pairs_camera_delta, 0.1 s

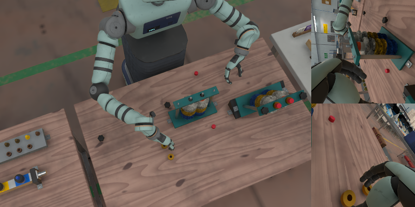R 43 190 1522, 2 39 92, 88 44 -20, 52, tips 13 7 105, 18 72 105, 3 71 105. L 365 -118 1493, 29 79 54, 83 -49 26, 51, tips 12 -8 104, 18 -71 105, 3 -72 105. Base. Camera 1525, -1 -39 -92

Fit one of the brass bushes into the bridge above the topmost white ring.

R: position x=-1 y=+1 z=+1 rotation rx=-0.2 ry=-0.2 rz=+0.0 grip=+1 thumb thumb_x=+1 thumb_y=+0 thumb_z=+0 index index_x=+0 index_y=+0 index_z=+0 middle middle_x=+0 middle_y=+1 middle_z=-1 | L: position x=+0 y=+0 z=+0 grip=-1 thumb thumb_x=+0 thumb_y=+0 thumb_z=+0 index index_x=+0 index_y=-1 index_z=+0 middle middle_x=+0 middle_y=-1 middle_z=+0 | base forward=+0 left=+0 turn_left=+0.0
